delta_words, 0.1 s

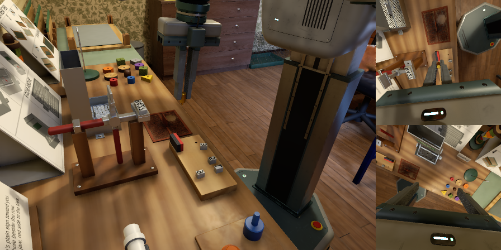R -225 105 866, 0 100 0, -66 0 75, 128. L -5 282 570, -9 100 -3, 92 9 38, 13. Base. Camera 452, 2 55 84, 100 -3 0

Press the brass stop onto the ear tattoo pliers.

R right 0 tipaway 0 L left 61 up 36 near 10 tipnear 1 tipleft 3 close 13 B500500500
